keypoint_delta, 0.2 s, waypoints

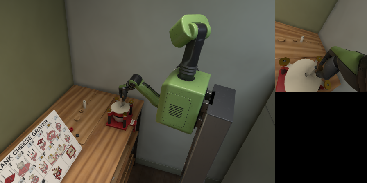R -35 812 1112, -2 100 -1, -57 0 82, 10, tips 15 30 124, 15 64 126, 7 45 62, -10 43 56. Base. Camera 1849, 5 56 83, 100 -9 0

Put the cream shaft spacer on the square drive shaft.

R500500500503500496497500504t500497500i500501500m500500500r500500500 B500500500
